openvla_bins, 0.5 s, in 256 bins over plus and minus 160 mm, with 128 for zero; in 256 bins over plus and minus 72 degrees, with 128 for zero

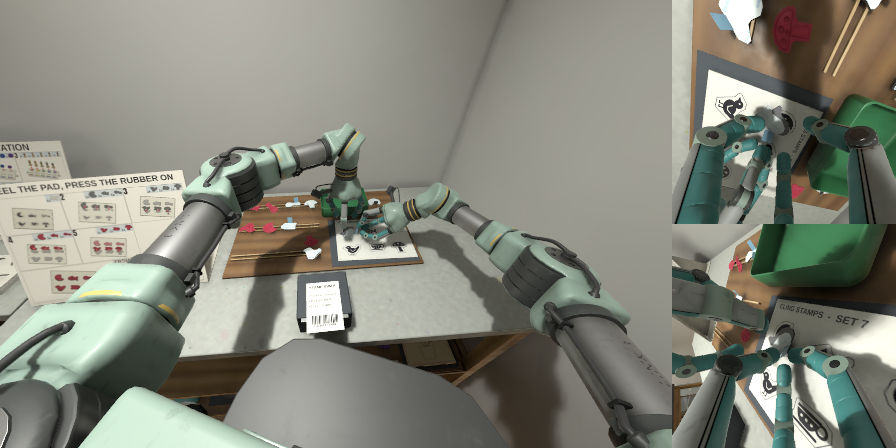R 88 13 717, -77 31 56, 59 68 43, 12, tips 0 -14 146, 12 7 146, -12 7 146. L 28 -21 708, 0 74 68, -82 -39 42, 50, tips 0 33 147, 29 -16 147, -28 -17 146. Base. Camera 538, 0 -74 -67

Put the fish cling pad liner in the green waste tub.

121 132 135 128 128 128 4 128 131 128 125 126 128 131 126 128 128 127 128 128 127 127 89 128 128 128 128 128 128 128 128 128 128 128 128
